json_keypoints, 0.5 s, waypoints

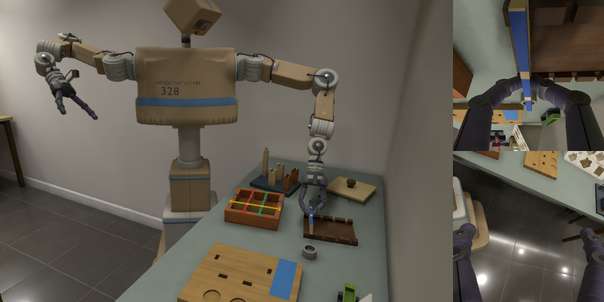R 228 -368 382, 46 58 -67, 89 -33 32, 126, tips 0 -74 146, 0 74 147. L 404 439 60, 46 -16 -87, 33 94 0, 2, tips 0 8 145, 0 -11 145. Base. Camera 1258 63 596, -94 8 -33, 8 100 1
{"right": {"points": [173.3, -437.1, 463.0, 163.5, -343.8, 358.4, 293.2, -391.5, 405.8], "thumb": [0.0, -74.4, 146.1], "index": [0.0, 73.6, 146.7]}, "left": {"points": [348.5, 458.6, 165.0, 407.1, 449.3, 60.2, 400.0, 428.8, 60.2], "thumb": [0.0, 7.7, 144.5], "index": [0.0, -10.6, 145.3]}, "base": [0.0, 0.0, 0.000]}

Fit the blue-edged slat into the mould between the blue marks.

{"right": {"points": [173.1, -437.2, 463.1, 163.1, -343.8, 358.6, 292.9, -391.5, 405.7]}, "left": {"points": [338.6, 448.4, 211.1, 393.2, 427.5, 105.9, 383.1, 410.3, 105.9], "thumb": [0.0, -16.7, 128.7], "index": [0.0, 27.0, 119.8]}}
